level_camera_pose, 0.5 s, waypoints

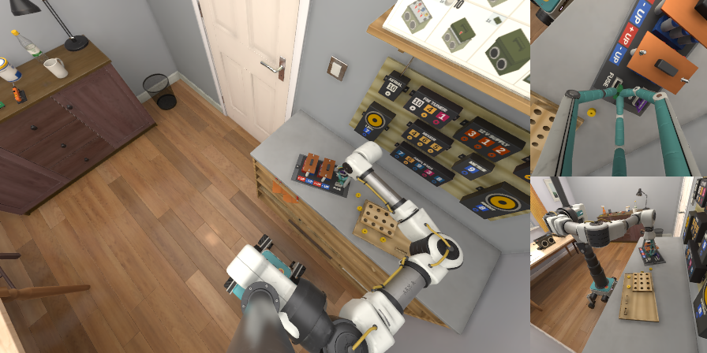R 382 976 406, 1 100 5, 34 -5 94, 3, tips 0 -10 198, 4 5 197, -4 5 198. Base. Camera 1045, 0 92 40, 100 0 0
R595744352501600505534495594003t500500500i500500500m500500500 B500500500

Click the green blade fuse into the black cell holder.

R595747351497600499534502594047t500531486i467477479m532475478 B500501500
